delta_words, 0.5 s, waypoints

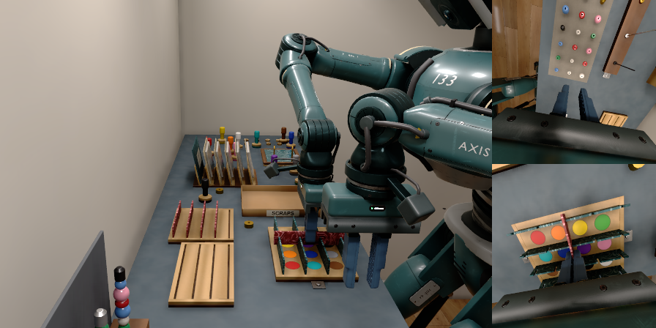R 140 421 809, 0 100 0, -3 0 100, 2. L 155 314 493, -1 100 0, -100 -1 -3, 20. Base. Camera 466, 1 32 95, 100 -2 0

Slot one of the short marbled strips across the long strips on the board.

R down 12 open 16 B500500500
